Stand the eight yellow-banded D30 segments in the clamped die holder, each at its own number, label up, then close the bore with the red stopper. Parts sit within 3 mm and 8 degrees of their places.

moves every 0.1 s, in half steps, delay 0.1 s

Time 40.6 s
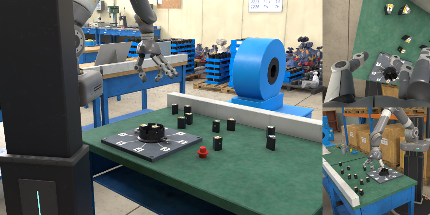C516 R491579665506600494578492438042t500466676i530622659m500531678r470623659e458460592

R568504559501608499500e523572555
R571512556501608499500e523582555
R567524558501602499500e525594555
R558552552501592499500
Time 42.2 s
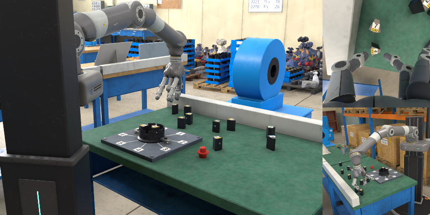C516 R516609687496600492453491412042t500466676i530622659m500531678r470623659e469507613

R501520501500494500500i500503498m500499500r500502498
R503532500500496500500t500504499i500502498m500494498r500501499
R503536500t500503500i500502498m500498500r500502498
R500528500t500504499i500499500m500494498r500502498
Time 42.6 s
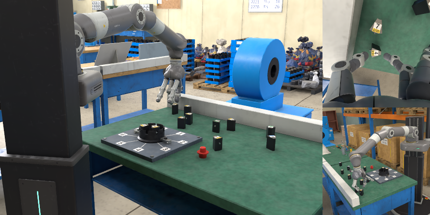C516 R516614687496600492456491411038t500468676i530624658m500528677r470622660e469512614

R500516500t500499500i500501499m500501500r500503497
Rt500500501m500501501r500504496
Rm500502501
hold
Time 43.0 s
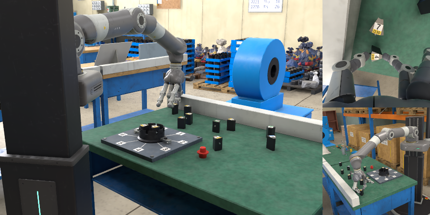C516 R516617687496600492456491411037t500469676i530625657m500528678r470621660e469513614

Rr500503497
Rt500505500m500496500
Rt500506499m500495500
Rt500506499
Rt500502499m500499499
